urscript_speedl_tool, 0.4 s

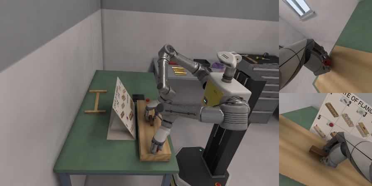R 136 784 972, 0 99 -14, -100 0 -5, 16, tips 16 34 134, 25 65 135, 7 66 135, -10 66 130. L 149 779 700, 1 100 0, 51 0 86, 23, tips 15 -30 134, 25 -68 135, 7 -70 135, -12 -47 60. Base. Camera 866, 4 51 86, 100 -7 0

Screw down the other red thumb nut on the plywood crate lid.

speedl(in_tool([0.000, 0.000, 0.000, 0.00, 0.00, 0.00]), a=5) # right
rq_move(253) # right
set_thumb([0.000, 0.000, 0.000]) # right
set_index([0.000, 0.000, 0.000]) # right
set_middle([0.000, 0.000, 0.000]) # right
set_ring([0.000, 0.000, 0.000]) # right
speedl(in_tool([0.001, 0.002, 0.001, -0.01, 0.00, 1.91]), a=5) # left
rq_move(234) # left
set_thumb([0.000, 0.000, 0.000]) # left
set_index([0.000, 0.000, 0.000]) # left
set_middle([0.000, -0.003, 0.000]) # left
set_ring([0.000, 0.000, 0.000]) # left
set_base([0.000, 0.000, 0.000])
